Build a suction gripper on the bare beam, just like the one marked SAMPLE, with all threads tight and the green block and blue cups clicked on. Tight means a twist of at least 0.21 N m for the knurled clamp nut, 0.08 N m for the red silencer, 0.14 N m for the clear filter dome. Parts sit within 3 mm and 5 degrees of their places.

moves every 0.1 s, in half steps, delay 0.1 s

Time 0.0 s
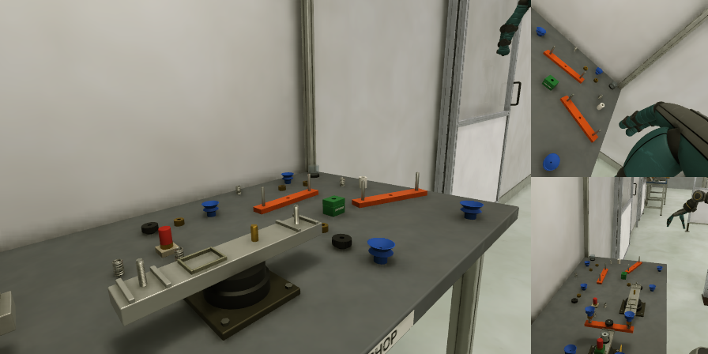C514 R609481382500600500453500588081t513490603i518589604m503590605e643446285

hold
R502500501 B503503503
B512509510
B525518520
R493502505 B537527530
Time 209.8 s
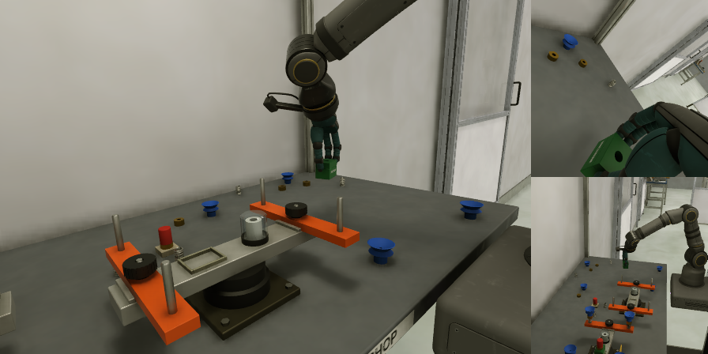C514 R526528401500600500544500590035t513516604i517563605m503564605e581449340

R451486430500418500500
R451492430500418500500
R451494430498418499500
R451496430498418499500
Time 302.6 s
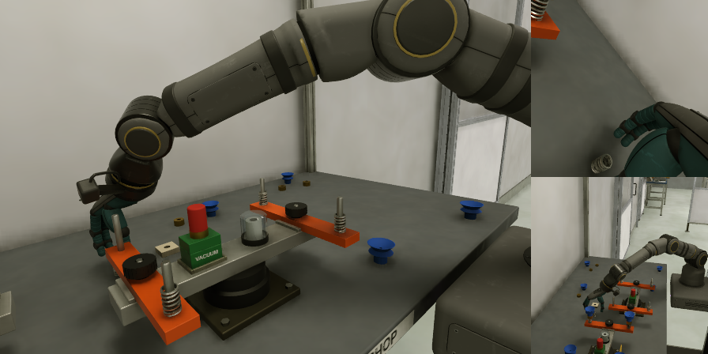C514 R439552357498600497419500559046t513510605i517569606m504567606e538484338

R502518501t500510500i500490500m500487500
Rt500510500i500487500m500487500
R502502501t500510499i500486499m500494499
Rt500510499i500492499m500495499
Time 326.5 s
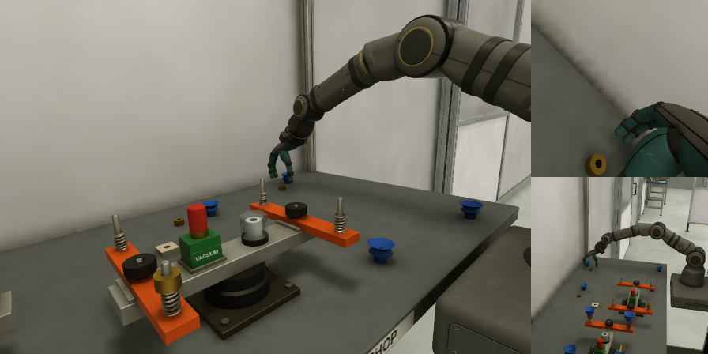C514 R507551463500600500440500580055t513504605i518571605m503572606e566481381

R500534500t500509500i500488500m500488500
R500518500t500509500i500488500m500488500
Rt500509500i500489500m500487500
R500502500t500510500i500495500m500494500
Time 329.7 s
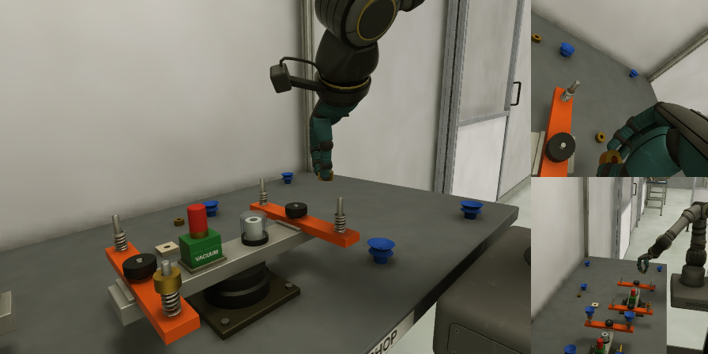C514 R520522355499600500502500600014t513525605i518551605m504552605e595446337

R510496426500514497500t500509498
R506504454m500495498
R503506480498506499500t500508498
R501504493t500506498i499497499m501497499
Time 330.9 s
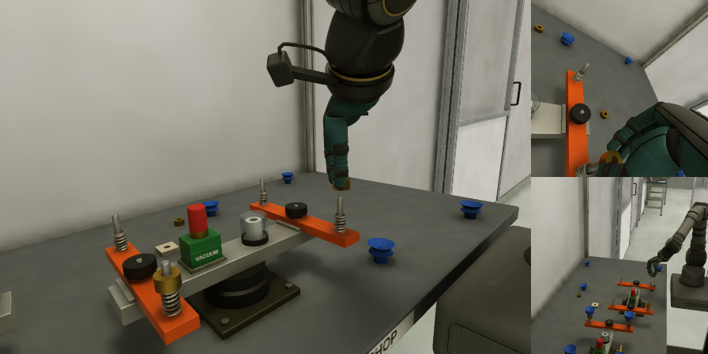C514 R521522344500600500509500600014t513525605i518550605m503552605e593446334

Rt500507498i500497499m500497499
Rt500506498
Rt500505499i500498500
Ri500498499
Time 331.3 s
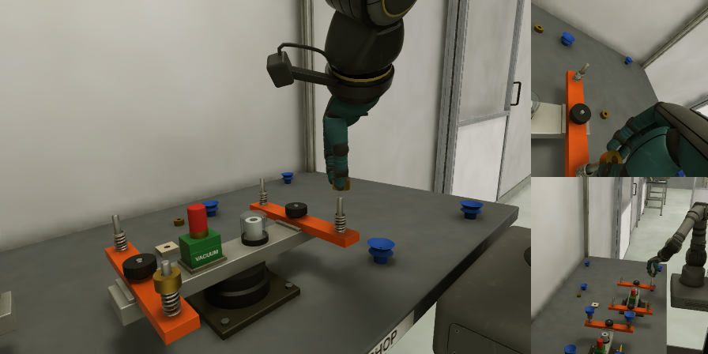C514 R521522345500600500509500600014t513525604i518551605m503552605e593446334

Rt500507499i500497499m501496499
R497502500t500506499
R494508498m500497499
R492512497t500505499i500499500
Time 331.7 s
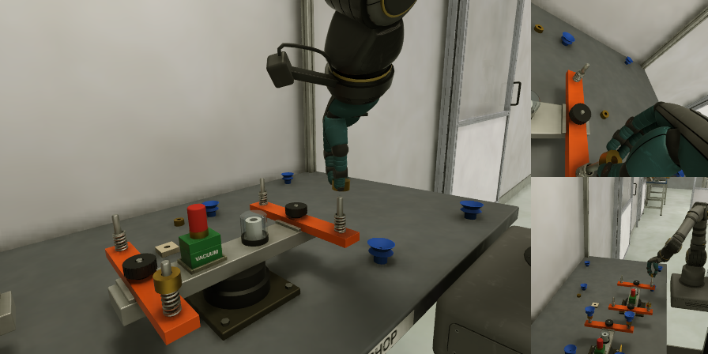C514 R521522344500600500509500600014t513524605i518550605m504552606e593446334

R497514500t500504499m500498499
R502514507t500503499
R508514512
R508514512t500502499i500500499
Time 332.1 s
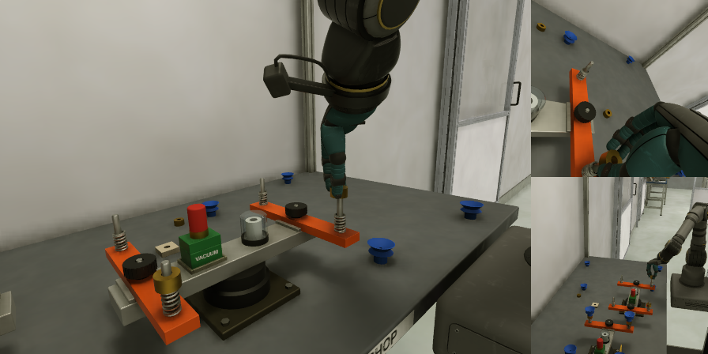C514 R521525345500600500509500600015t513524605i518551605m503552605e592446333

R503512505
R499508502t500504499i499499500
Rt500509498i499496499m500497499
R499502502t500512497i499494498m500496498
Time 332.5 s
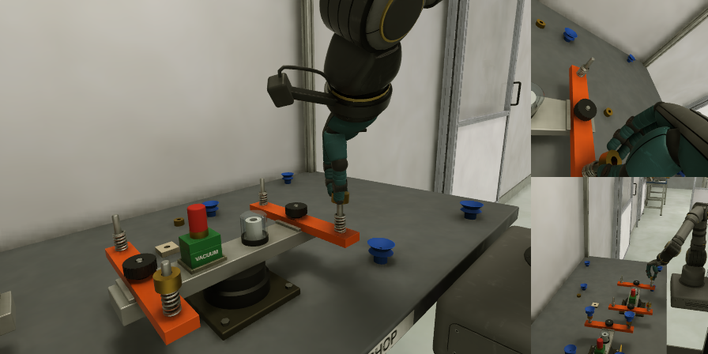C514 R521527345500600500509500600015t513524604i518551605m503552605e591447333

Rt500512497i500494498m500495498
hold
hold
R502508501
R502518501t500510498
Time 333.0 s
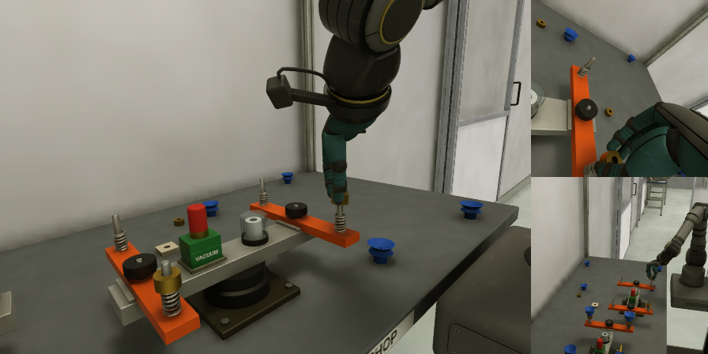C514 R521527345500600500509500600013t513525604i518550605m503552605e591447332

R502524501t500509498i500496499
R500522503t500508498m501496499
Rt500507498i500497499m501497499
R500506503t500505498i499498499
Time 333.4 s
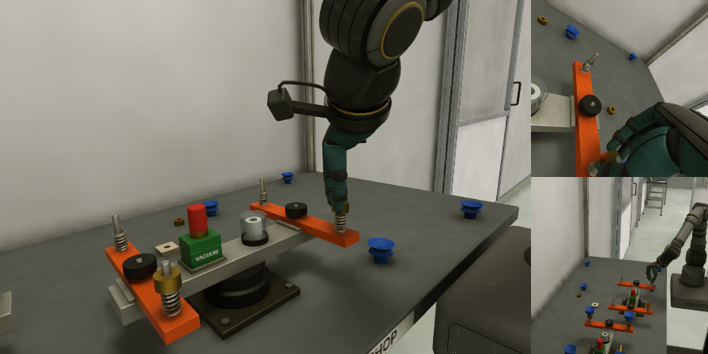C514 R521530345500600500509500600014t513525605i518550605m503552605e590447331

Rt500504499i499499500m500498499
Rt500504499
Rt500508499i500497500m500496499
Rt500509498i500495499
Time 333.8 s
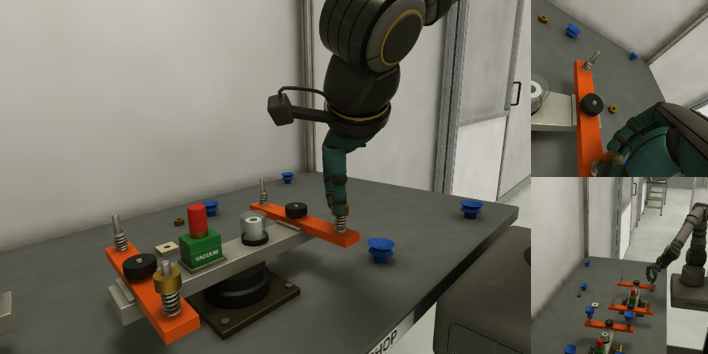C514 R521531345500600500509500600014t513525605i518550605m504552605e590447331

Rt500505499i500498499m500498499
Rt500499500i500501500m500500499
Rt500498500i500502500m500501500
Rt500498500i500502500m500502500
R500492503t500498500i500503500m500503500
R500476503t500497500i500503500m500503500
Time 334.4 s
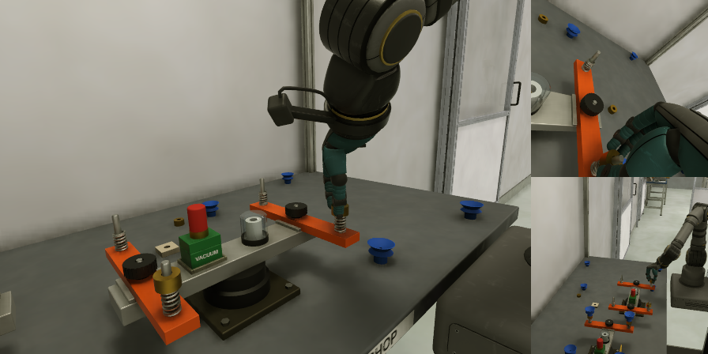C514 R521531345500600500509500600018t513522605i518552605m503554605e590447331

R495450506500498500500t500492500i500510500m500509500
R487422513500494500500t500488500i500515500m500513500
R468416531500486500500t500484500i500518500m500517500
R442430554500476500500t500482500i500519500m500518500
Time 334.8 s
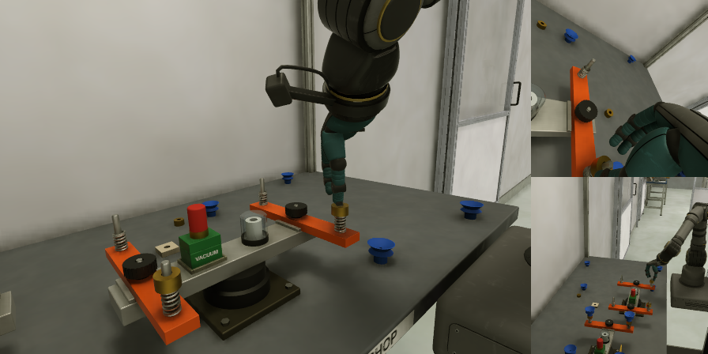C514 R520522346500600500507500600038t513513605i518564605m503564605e593446334

R420464572500466500500t500488500
R405498585500462500500i500507500
R399524589500458500500t500498499
R397538592502458501500
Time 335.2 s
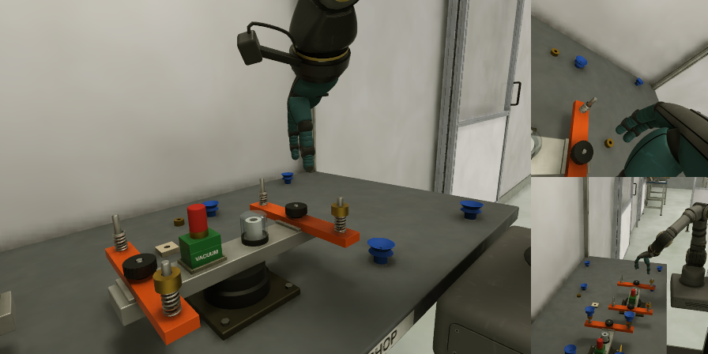C514 R507517356501600499489501599068t513499605i518580606m503579605e586447331

R397546592500456503500
R398548593500458503500
R398548593500458503500
R398548593500458503500
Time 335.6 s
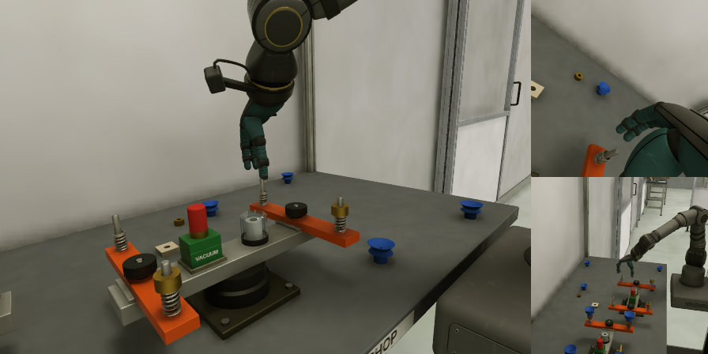C514 R491524371501600499467501594068t513499604i518580606m503580605e571452328

R397548592500458503500
R398550590500458503500
R398550590500458503500
R398550590500456503500
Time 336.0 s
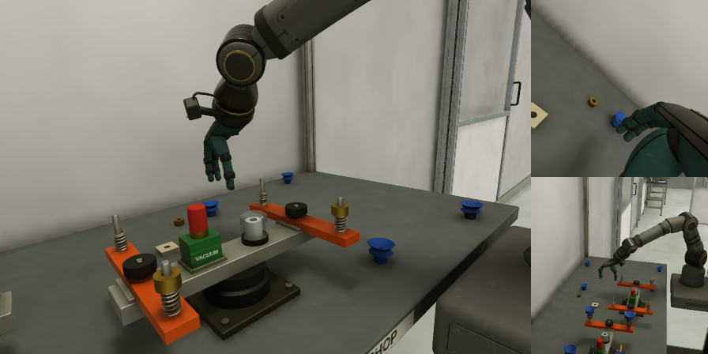C514 R474531385502600500446501584068t513499604i518580606m503580605e556461336

R401550590499458504500
R405550585499460504500
R416550577499466504500
R431546565499470504500
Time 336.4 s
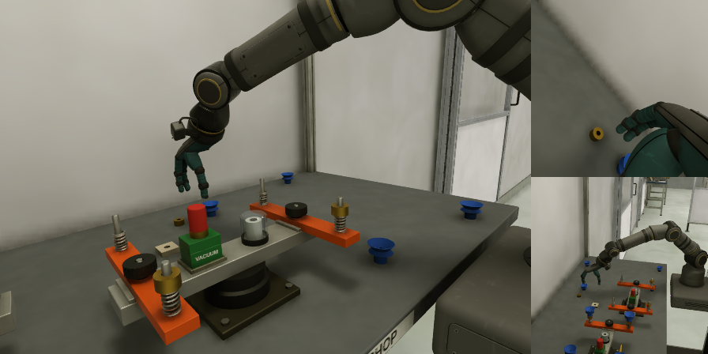C514 R458539399502600500428501569068t513499604i518580606m503580605e545476350

R450542547499478504500
R468534531499486504500
R484526518499492502500
hold
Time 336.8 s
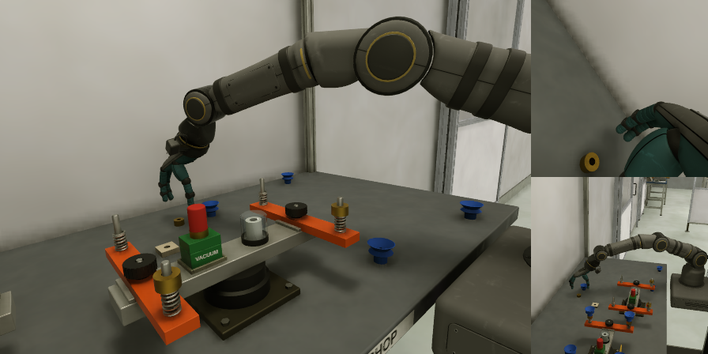C514 R449546406501600500420500560068t513499604i518580606m503580605e541489358

hold
hold
hold
hold
hold
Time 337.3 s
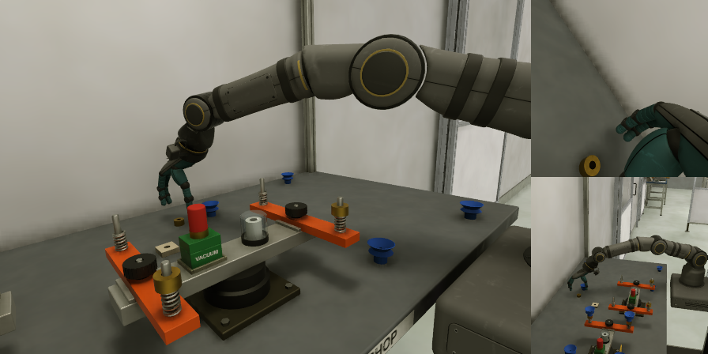C514 R449547407500600500419501559068t513499604i518580606m503580605e541490359

R501498498
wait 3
R501516498t500504500i500498500m500497500
R500536497t500510500i500493500m500492500
R500550497t500513500i500489500m500488500
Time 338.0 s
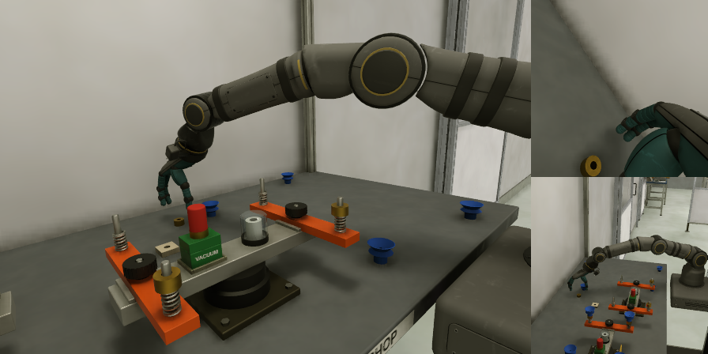C514 R449548406500600500419501559065t513500604i518579606m503578605e541491358

R498548499t500513500i500489500m500488500
R500534500t500512500i500489500m500488500
R502518501t500511500i500489500m500488500
Rt500509500i500488500m500488500
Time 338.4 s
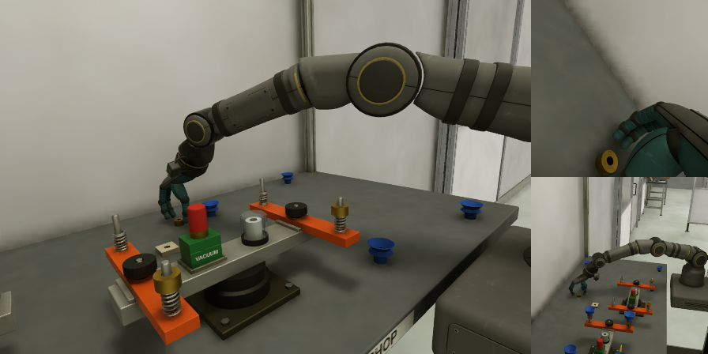C514 R448555406501600500419501559036t513515604i518565606m503563605e540493358

Rt500509500i500489500m500495500
R502500501t500502500i500494500m500495500
Rt500503500i500496500m500497500
Rt500501500m500499500
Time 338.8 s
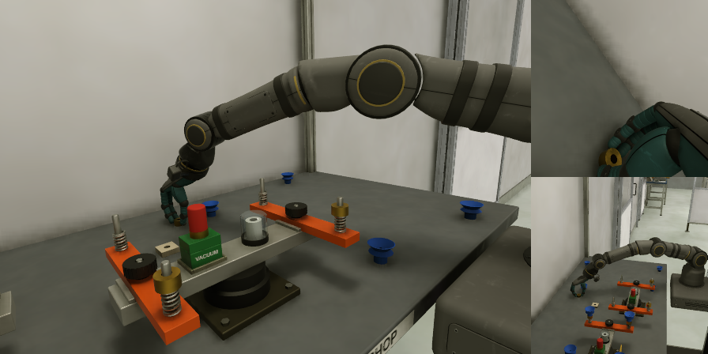C514 R448556406500600500419501559018t513523604i518554606m503555605e540493359

Rt500503499i500495499m500499499
Rt501507498i500493498m500498499
R503496500i500494498
R502484497t501507498m500497499
R502470488500498500500
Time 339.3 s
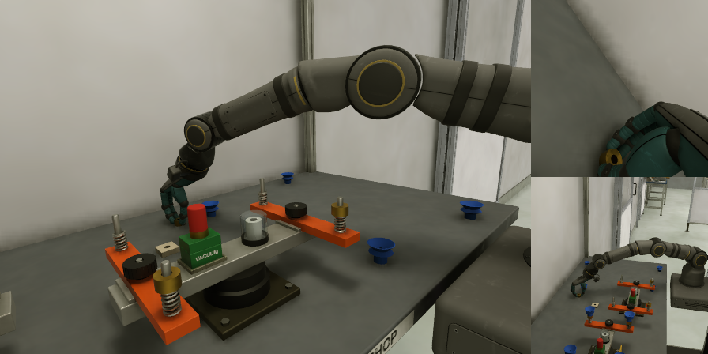C514 R448556406501600500419501559015t513525604i518551605m503553605e540493358

R501450463500490500500
R504436434500482500500
R506428403500476500500t500507498i499495498
R508428384500472500500
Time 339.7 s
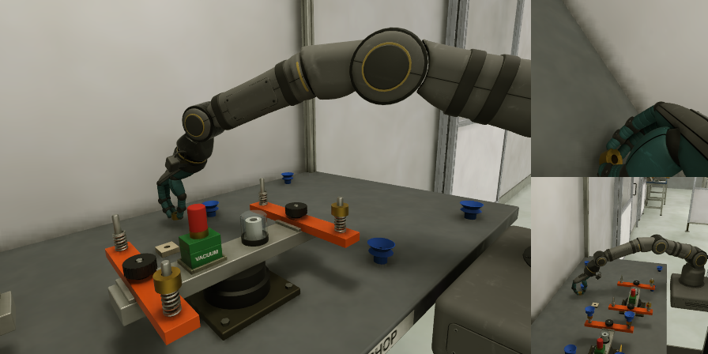C514 R449548400500600500416500554014t513525604i518551605m503553605e543483355

R508430374500468500500t500508498i499494498m500497499
R508434371500468500500t501509498
R509436369498466499500
R508438371498468499500
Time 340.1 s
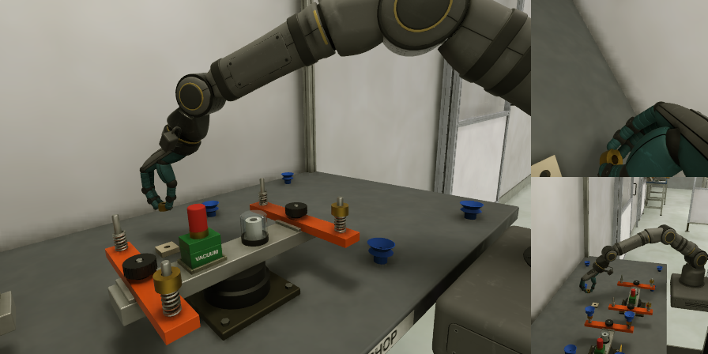C514 R450537379500600501408500539014t513525604i518551605m503553605e548471347

R507436368498466499500i500493498
R508438371500468500500
R508440374500468500500
R506448383500470500500
